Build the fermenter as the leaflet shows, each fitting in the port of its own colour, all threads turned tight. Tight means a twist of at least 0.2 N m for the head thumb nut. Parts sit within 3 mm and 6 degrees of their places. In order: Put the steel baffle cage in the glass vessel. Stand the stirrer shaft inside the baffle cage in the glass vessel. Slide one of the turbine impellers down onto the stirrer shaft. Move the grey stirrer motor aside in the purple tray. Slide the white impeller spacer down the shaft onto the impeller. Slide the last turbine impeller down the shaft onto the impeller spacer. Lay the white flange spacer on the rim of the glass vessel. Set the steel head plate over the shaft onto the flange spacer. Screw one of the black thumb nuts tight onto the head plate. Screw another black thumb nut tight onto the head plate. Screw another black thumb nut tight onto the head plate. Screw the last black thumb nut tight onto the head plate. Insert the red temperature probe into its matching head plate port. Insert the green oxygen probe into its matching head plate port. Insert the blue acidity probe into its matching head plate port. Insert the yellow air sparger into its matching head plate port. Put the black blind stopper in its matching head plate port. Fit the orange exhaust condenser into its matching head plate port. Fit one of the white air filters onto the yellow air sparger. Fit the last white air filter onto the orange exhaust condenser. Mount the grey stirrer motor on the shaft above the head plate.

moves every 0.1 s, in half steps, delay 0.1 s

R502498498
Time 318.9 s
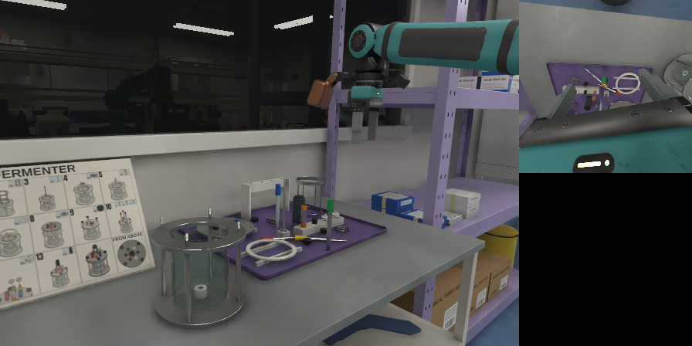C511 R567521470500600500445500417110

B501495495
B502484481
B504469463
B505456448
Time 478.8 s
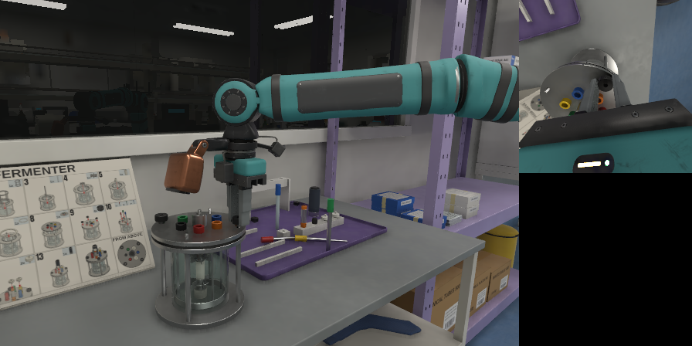C511 R492558417500600500557500418024

R502500500500642502500
R502500500500642502500
R502500500500642502500
R502500500500644502500
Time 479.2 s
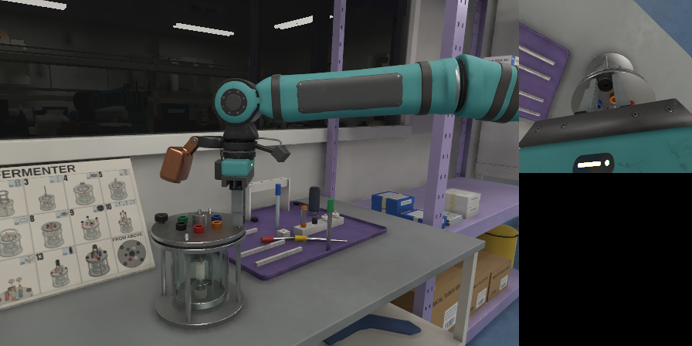C511 R492558417500600500480500402024

R502500500500644502500
R502500500500644500500
R502500500500644500500
R502500502500644500500
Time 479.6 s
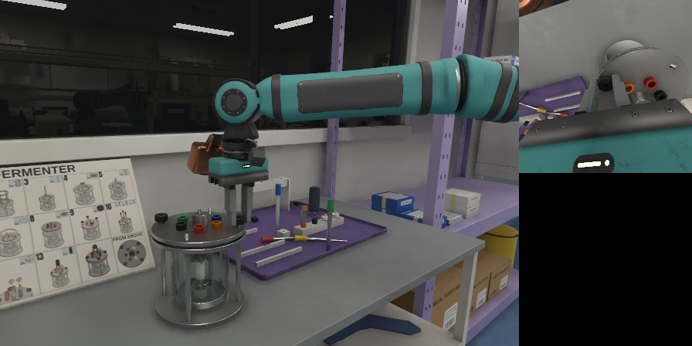C511 R492558417500600500416500446024

R502500502500644500500
R502500502500642500500
R502500502500642500500
R502500502500644500500
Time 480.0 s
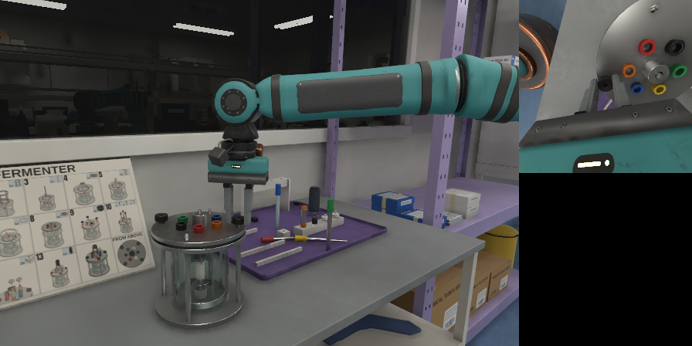C511 R492558417500600500403500523024

R502500502500644500500
R504500502500644500500
R504500500500642500500
R504500500500612500500
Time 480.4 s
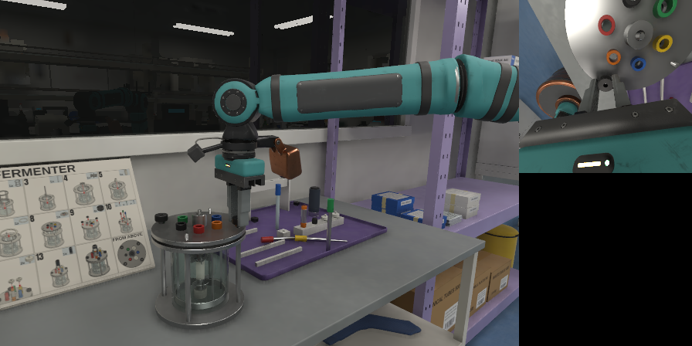C511 R492558417500600500449500586024

R504500500500568500500
hold
hold
hold
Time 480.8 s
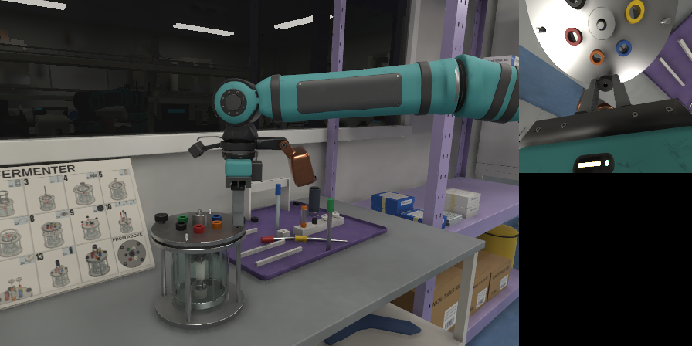C511 R492558417500600500496500600024

hold
R502496500
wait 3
R504498500500492500510
R504500500500478500500
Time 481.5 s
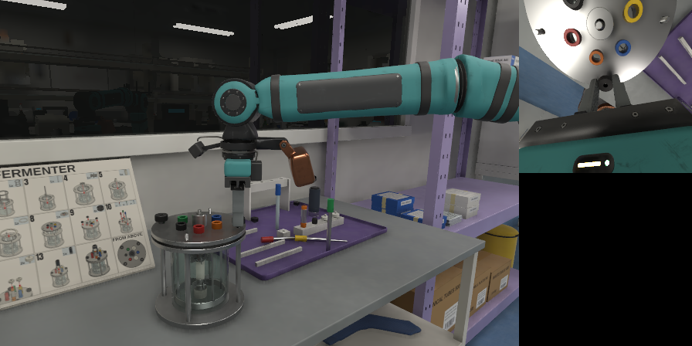C511 R492558417500600500497500600024

R504500500500442500500
R504498500500404502500
R502498500500376502500
R502496500502364502500
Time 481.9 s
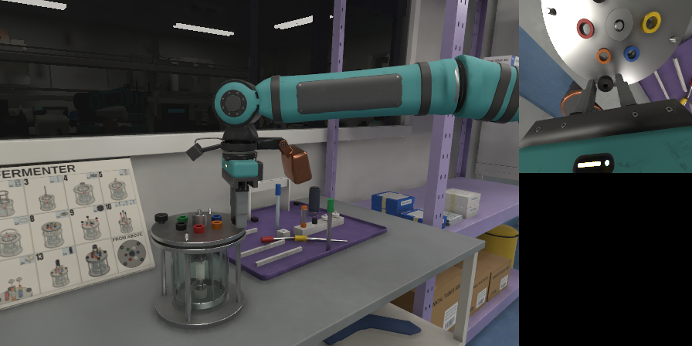C511 R492558417500600500462500593034

R502498500502360500500
R504498500502358500500
R504498500500358500500
R504496500500358500500
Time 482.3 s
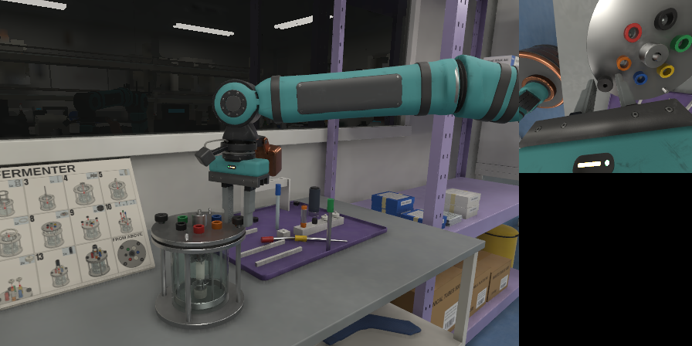C511 R492558417500600500408500538034

R502496500500358500500
R502496500500358502500
R502498500500358502500
R504496500500358502500
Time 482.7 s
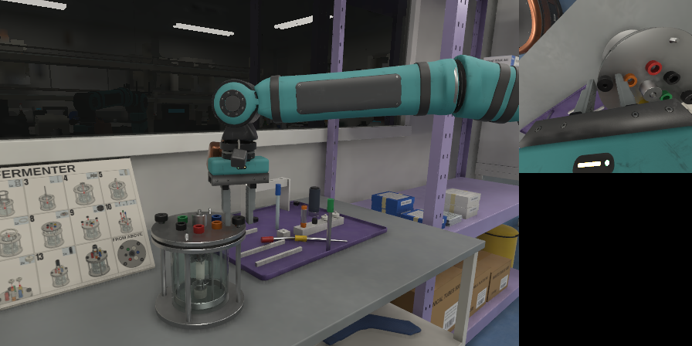C511 R492558417500600500408500460034

R504496500500358502500
R504496500500358500500
R502498500500358500500
R502498500500358500500
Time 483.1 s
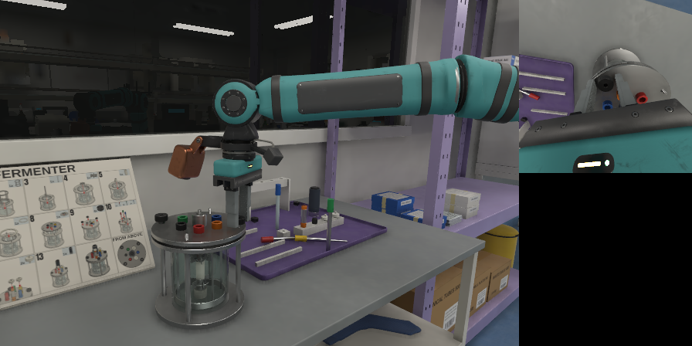C511 R492558417500600500465500406034

R502498500500356500500
R504496500500356500500
R504496500500358500500
R502496500500358500500
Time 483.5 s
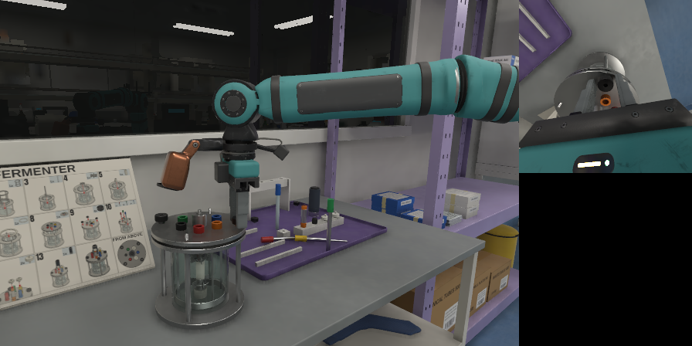C511 R492558417500600501544501410034

R502498500500358500500
R502498500500358500500
R504498500500358500500
R504496500500358498500
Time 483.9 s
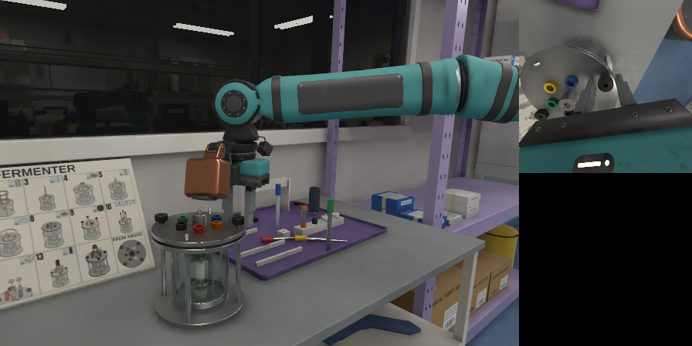C511 R492558417499600501595501469034

R502496500500358498500
R502496500500358498500
R502498500500358500500
R504498500500358500500
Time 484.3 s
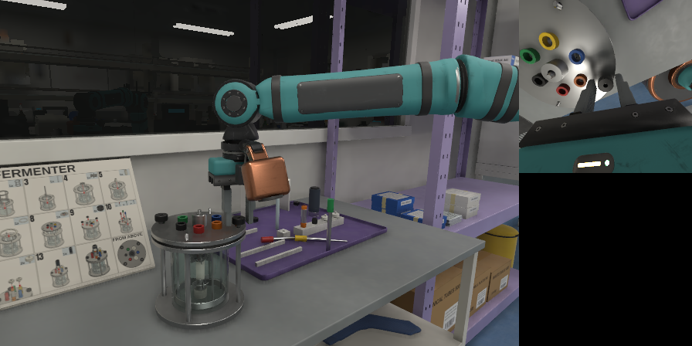C511 R492558417500600500588500547034

R502496500500374500500
R502496500500410500500
R502496500502450500466
R504498500502486500500
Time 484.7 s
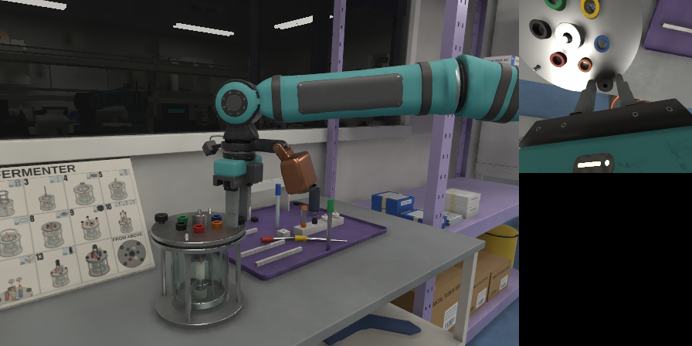C511 R492558417499600500541501591034

R504498498500526500500
R504498500500574500500
R504498500500614500500
R504498500500638500500
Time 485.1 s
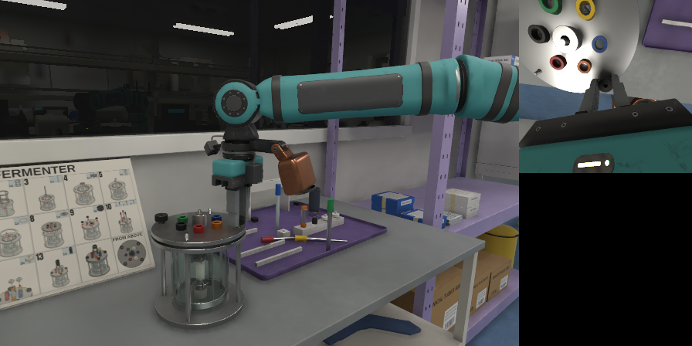C511 R492558417499600500557500582023

R504498500498646500500
R504498500498648500500
R504498500498648500500
R502498498498646500500
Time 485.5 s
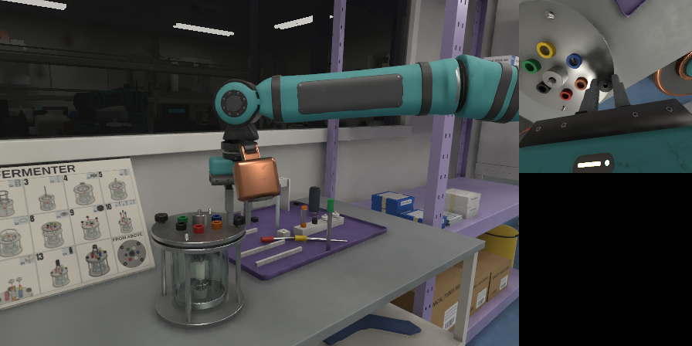C511 R492558417500600501599500515023

R502498498498646500500
R502498498498646500500
R502498498498648502500
R502498500498648502500
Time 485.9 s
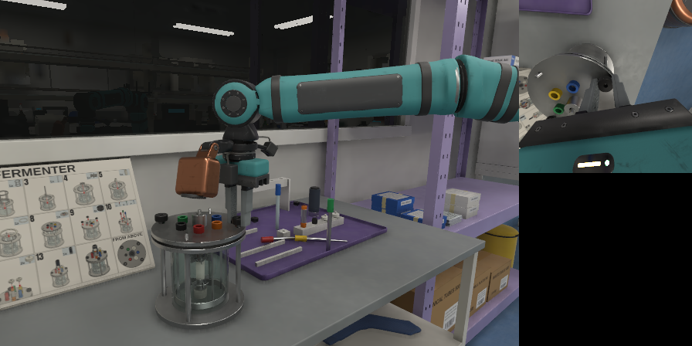C511 R492558417500600501578500437023

R502498500498648502500
R502498500500648502500
R502498500500648502500
R502498500500648502500
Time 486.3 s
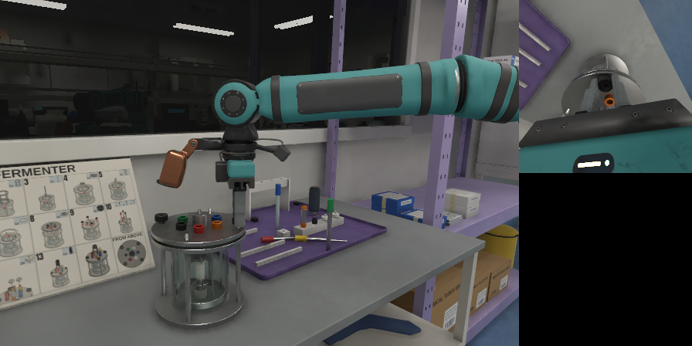C511 R492558417500600500506500400023

R502498500500646502500
R502498500500646502500
R502498500500646502500
R502498500500648502500
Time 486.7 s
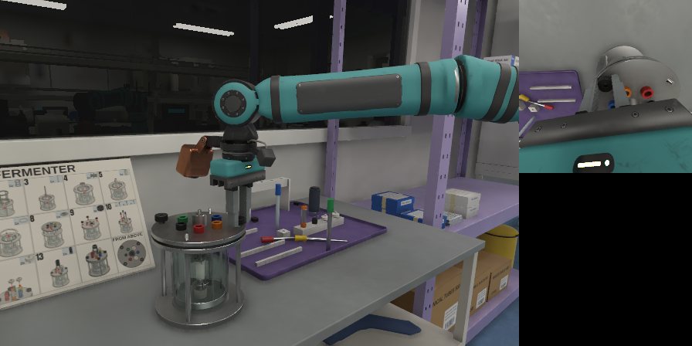C511 R492558417501600500430500428023

R502498500500648502500
R502498500502648502500
R502498502502648502500
R502498502502648502500
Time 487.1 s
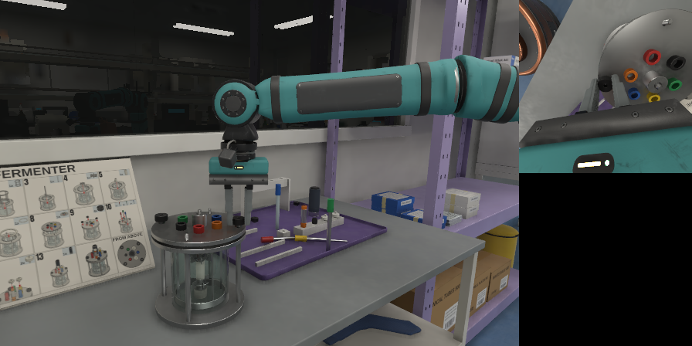C511 R492558417500600500400500504023

R502498502502648500500
R502498502502646500500
R504498502502646500500
R504498502500646500500
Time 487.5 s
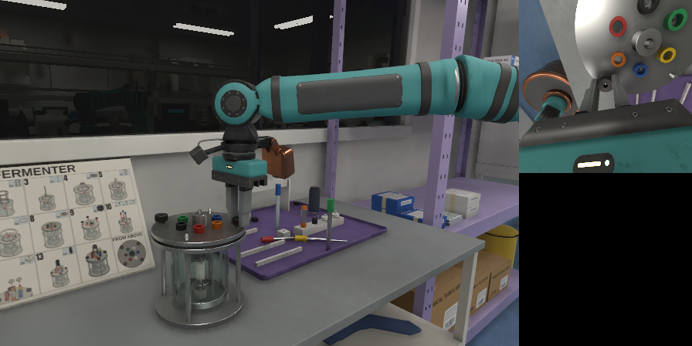C511 R492558417500600500435500576023

R504498500500626500500
R504498500500584500500
hold
hold
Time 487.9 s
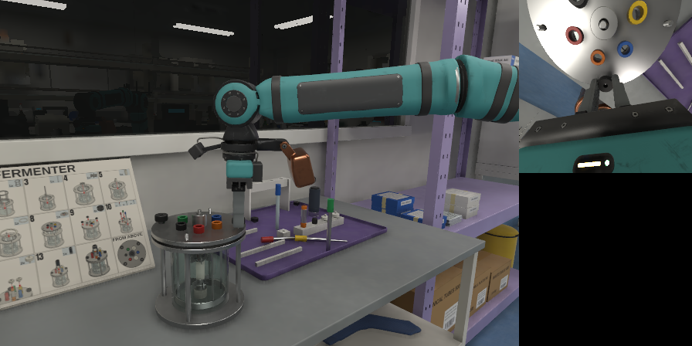C511 R492558417499600500494500600023

hold
hold
R504498500500492500511
R504498500500478500500
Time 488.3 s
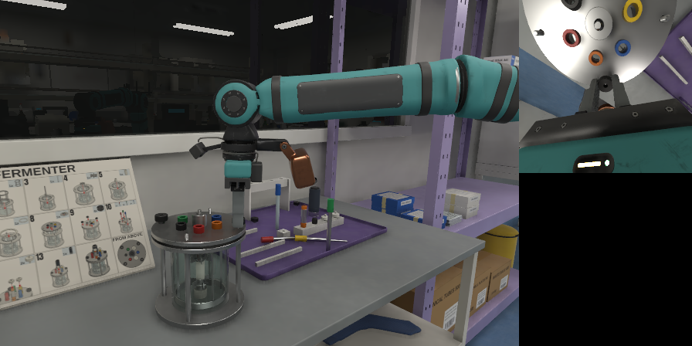C511 R492558417499600500498500600023

R504498500502440500500
R502496500502402500500
R502496500502374500500
R502496500500362500500
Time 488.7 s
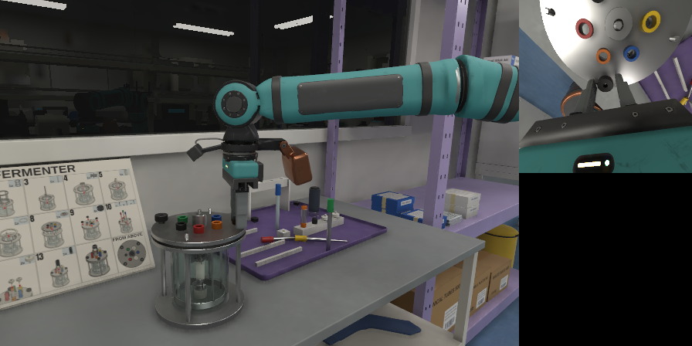C511 R492558417500600500463500593034

R504496500500360500500
R504496500500358500500
R504498500502358500500
R502498500502358500500
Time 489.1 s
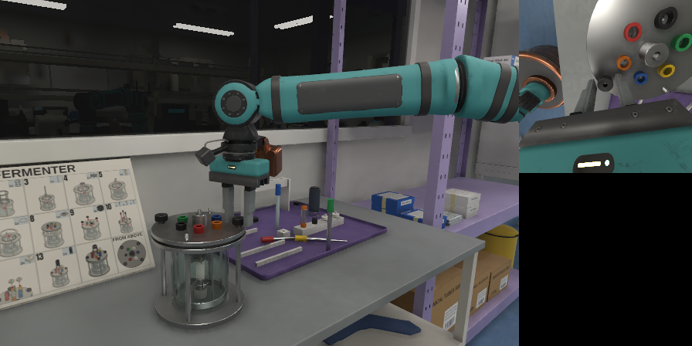C511 R492558417500600500408500539034

R502498500500358502500
R502496500500358502500
R504496500500356502500
R504496500500356500500
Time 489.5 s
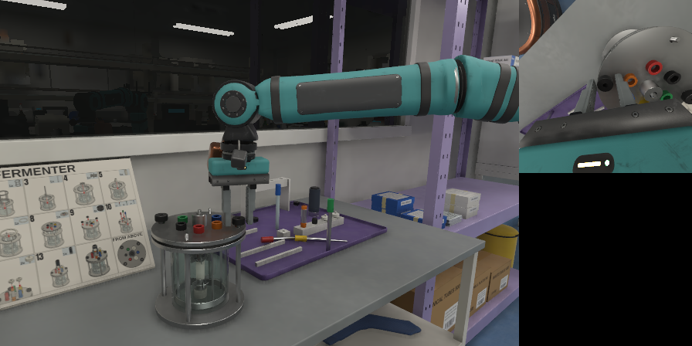C511 R492558417500600500408500461034

R504498498500358500500
R502498500500358500500
R502498500500358502500
R502496500500358502500
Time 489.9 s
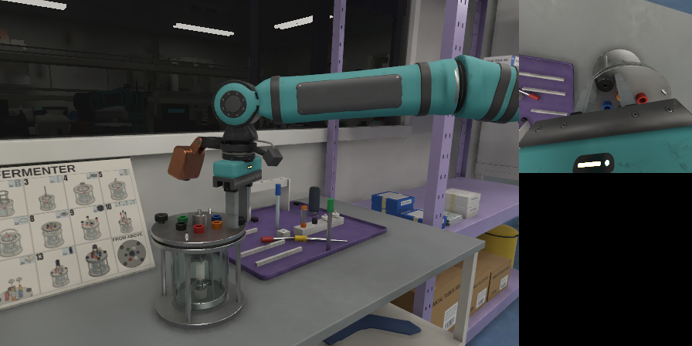C511 R492558417500600500465500406034

R504496500500358500500
R504496500500358500500
R502496500500358500500
R502498500500356500500
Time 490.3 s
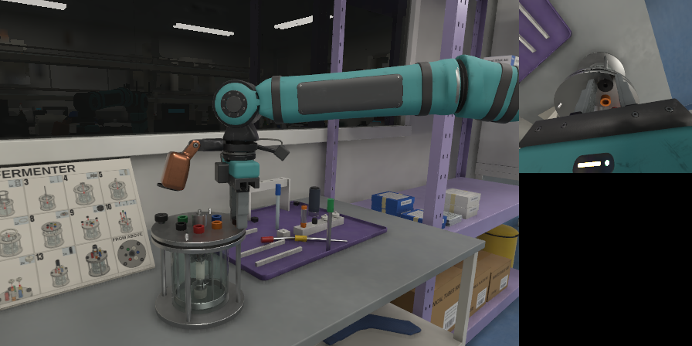C511 R492558417500600501543501410034

R502498500500356500500
R504498500500358500500
R504496500500358498500
R502496500500358498500
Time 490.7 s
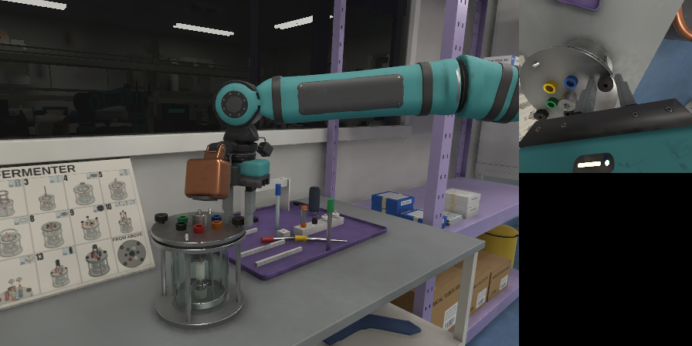C511 R492558417499600500595501469034

R502496500500358498500
R502498500500358500500
R502498500500358500500
R502496500500358500500
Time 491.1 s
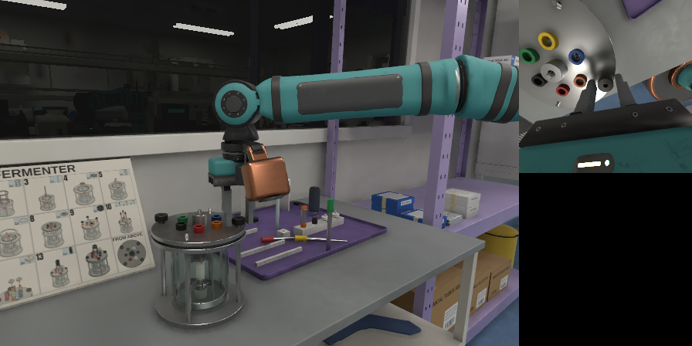C511 R492558417500600500588500547034

R502496500502374500500
R504496500502408500500
R504498500502450500466
R504498500500486500500
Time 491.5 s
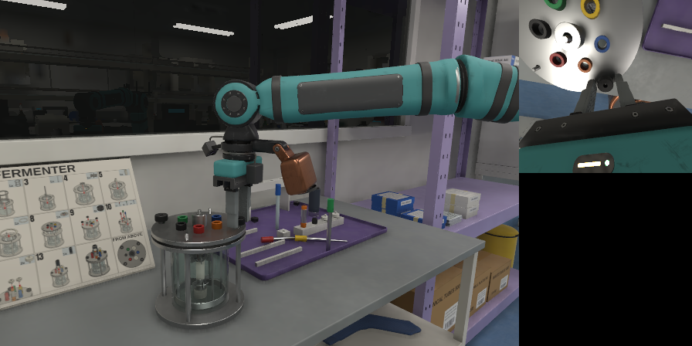C511 R492558417499600500541500591033

R502498500500526500500
R502498500500574500500
R502498500500614500500
R502498500498636500500
